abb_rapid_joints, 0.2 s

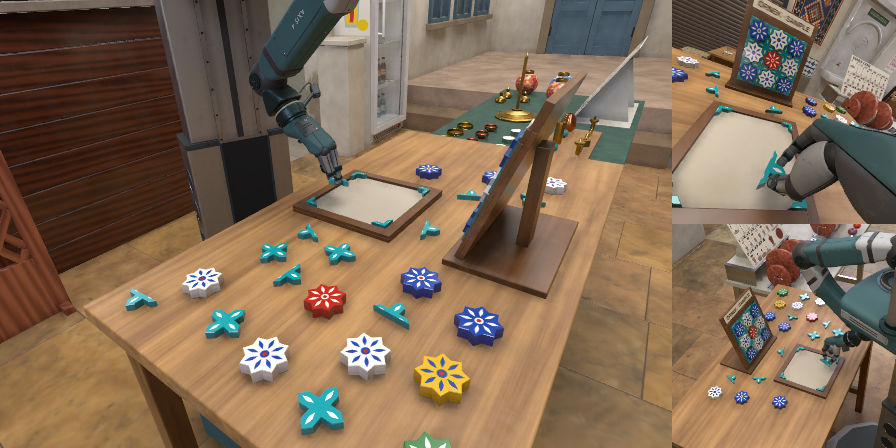R joints -21 99 131 -91 27, 256 106 61, 2 30 -95, 100 0 2, 5, tips 15 33 124, 16 62 125, 6 44 70. Torso joints 935. Base. Camera 954 -259 392, -77 41 -49, 48 87 -4
MoveAbsJ [-20.9,98.7,130.9,-91.0,26.9], vmax, fine, tool0;
g_MoveTo 5.3;
Set_thumb [15.3,32.6,124.5];
Set_index [16.0,61.9,125.4];
Set_middle [6.3,43.9,69.9];
Set_torso [935.4];
Set_base [0.0,0.0,0.0];

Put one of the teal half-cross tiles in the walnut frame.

MoveAbsJ [-32.8,95.6,129.9,-87.0,26.8], vmax, fine, tool0;
g_MoveTo 0.5;
Set_thumb [15.4,35.3,123.8];
Set_index [16.2,59.2,124.7];
Set_middle [6.2,43.9,69.7];
Set_base [0.1,0.0,0.0];
